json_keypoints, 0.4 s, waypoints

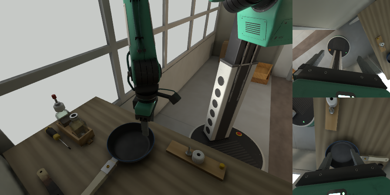R 273 -667 159, 0 -1 -100, 89 -46 0, 62. L 348 -5 461, 0 0 -100, 0 -100 0, 110. Base. Camera 645 -724 542, -81 12 -57, 19 98 -6
{"right": {"points": [273.1, -666.3, 279.5, 236.1, -648.6, 159.4, 309.4, -686.0, 159.5]}, "left": {"points": [347.5, -4.6, 580.5, 347.7, -69.6, 460.5, 347.7, 60.4, 460.6]}, "base": [0.0, 0.0, 0.000]}

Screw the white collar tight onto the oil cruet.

{"right": {"points": [334.7, -539.1, 229.4, 296.7, -524.2, 109.3, 373.2, -554.6, 109.6]}, "left": {"points": [347.5, -4.7, 580.5, 347.5, -69.8, 460.6, 347.6, 60.2, 460.5]}, "base": [0.0, 0.2, 0.000]}
